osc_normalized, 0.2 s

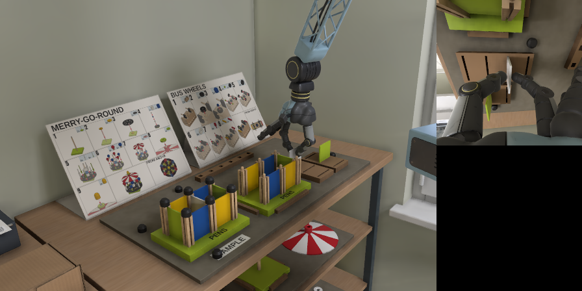R 748 103 91, 9 3 -100, 92 37 10, 8, tips 0 -17 176, 30 125 156, 0 15 178, -30 125 156. Camera -377 849 627, 86 -36 -36, -40 -91 -5

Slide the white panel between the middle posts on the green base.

[0.000, 0.003, -0.008, 0.000, 0.000, 0.000, 0.99, 0.000, 0.012, 0.000, 0.000, 0.000, 0.000, 0.000, -0.014, 0.000, 0.000, 0.000, 0.000]
